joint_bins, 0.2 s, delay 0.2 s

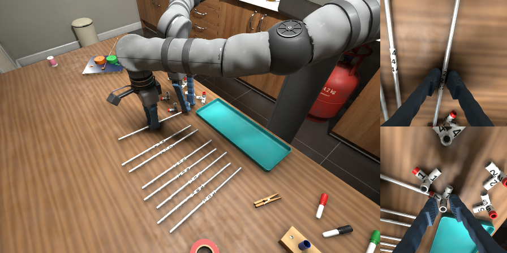R joints 65 25 -77 93 -138 102 -97, 508 -35 830, -5 17 -98, -77 -63 -7, 21. L joints 72 -3 -81 41 -140 100 21, 645 -18 813, 0 0 -100, 13 -99 0, 13. Camera 693 458 1300, -24 -62 -74, -92 39 -3

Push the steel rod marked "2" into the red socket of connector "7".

135 129 129 132 132 134 129 43 134 131 127 136 130 135 129 28
